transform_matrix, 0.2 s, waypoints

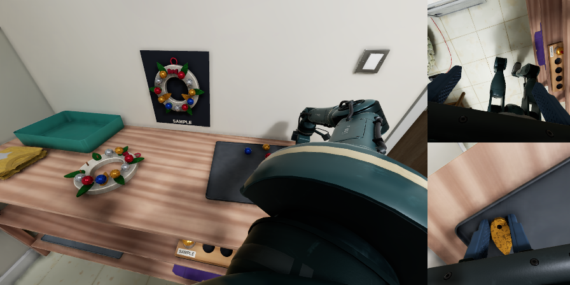R 155 -793 16, 0 0 -100, -25 97 -1, 29. L 362 206 346, 0 0 -100, 0 -100 0, 110. Base. Head -50 35. Camera 86 -67 504, 53 -63 -57, -77 -64 0
right matrix: -0.969 -0.247 0.004 0.155 -0.247 0.969 -0.005 -0.793 -0.003 -0.006 -1.000 0.016; gripper: 0.029
left matrix: 1.000 0.001 0.000 0.362 0.001 -1.000 -0.001 0.206 0.000 0.001 -1.000 0.346; gripper: 0.110
base: 0.000 0.000 0.000
head: -0.874 0.612

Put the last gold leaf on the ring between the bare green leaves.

right matrix: -0.969 -0.246 0.004 0.155 -0.246 0.969 -0.005 -0.793 -0.003 -0.006 -1.000 0.035; gripper: 0.026
